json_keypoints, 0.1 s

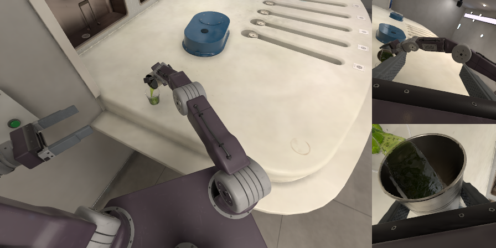R 776 -110 131, 74 -4 -67, 63 40 67, 85. L 349 186 394, 43 -90 -7, -88 -44 18, 110. Camera 11 -20 768, 52 -17 -84, -30 -95 0
{"right": {"points": [687.1, -104.6, 210.9, 743.3, -130.3, 95.4, 809.1, -88.9, 165.9]}, "left": {"points": [297.3, 294.2, 402.4, 291.8, 157.9, 406.0, 406.3, 214.6, 382.1]}}

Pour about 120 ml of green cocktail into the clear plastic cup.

{"right": {"points": [685.4, -100.5, 213.0, 744.7, -129.0, 102.0, 804.4, -89.6, 164.2]}, "left": {"points": [297.1, 294.1, 402.5, 291.6, 157.8, 406.0, 406.1, 214.5, 382.3]}}
